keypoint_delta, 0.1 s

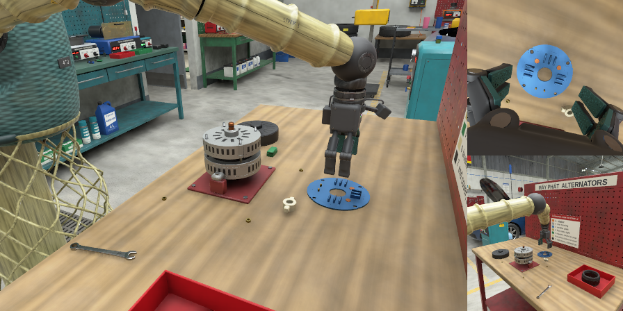R 234 342 669, 0 100 0, -44 -1 -90, 112. Camera 424, -2 42 91, 100 4 0

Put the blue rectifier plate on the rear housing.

R500524499501498502501501502
